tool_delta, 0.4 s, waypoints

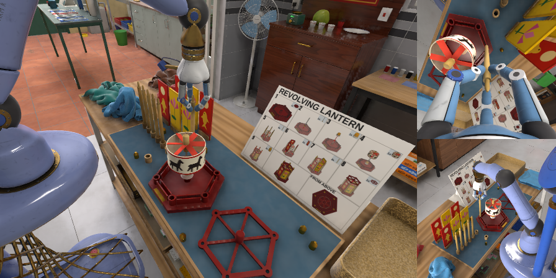R -36 340 593, -1 100 0, 69 0 73, 8, tips 0 -11 146, 11 6 146, -10 6 146. Base. Camera 1396, 2 62 79, 100 -4 0

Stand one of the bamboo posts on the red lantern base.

R402487502500499472492t500514492i482490488m518489488 B500500500
